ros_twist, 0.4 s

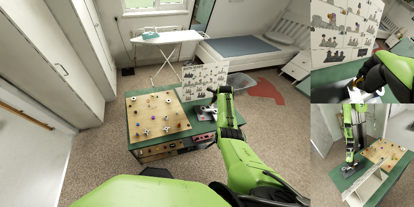R 663 -400 107, 0 0 -100, 81 -58 0, 4, tips 15 36 124, 24 56 126, 6 56 125, -10 42 57. Base. Camera 124 6 734, 60 5 -80, 9 -100 0

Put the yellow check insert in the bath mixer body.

twist: {linear: {x: 0.001, y: 0.000, z: -0.019}, angular: {x: 0.01, y: 0.00, z: 0.02}}
gripper: {position: 0.000}
thumb: {thumb_x: 0.000, thumb_y: 0.000, thumb_z: 0.000}
index: {index_x: 0.000, index_y: 0.000, index_z: 0.000}
middle: {middle_x: 0.000, middle_y: 0.000, middle_z: 0.000}
ring: {ring_x: 0.000, ring_y: 0.000, ring_z: 0.000}
cmd_vel: {linear: {x: 0.000, y: 0.000}, angular: {z: 0.000}}
